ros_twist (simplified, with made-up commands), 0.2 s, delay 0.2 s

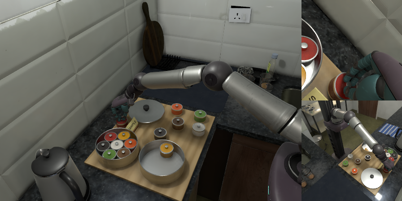R 809 -115 67, 0 0 -100, 97 26 0, 5, tips 15 36 124, 24 56 126, 7 57 125, -10 40 63, -21 39 57. Base. Camera 267 593 834, 37 -70 -61, -90 -44 -5

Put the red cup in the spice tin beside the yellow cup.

twist: {linear: {x: -0.100, y: 0.050, z: 0.148}, angular: {x: 0.00, y: 0.00, z: 0.50}}
gripper: {position: 0.000}
thumb: {thumb_x: 0.000, thumb_y: 0.000, thumb_z: 0.000}
index: {index_x: 0.000, index_y: 0.000, index_z: 0.000}
middle: {middle_x: 0.000, middle_y: 0.000, middle_z: 0.000}
ring: {ring_x: 0.000, ring_y: -0.001, ring_z: -0.010}
little: {little_x: -0.001, little_y: -0.001, little_z: -0.005}
cmd_vel: {linear: {x: 0.000, y: 0.000}, angular: {z: 0.00}}
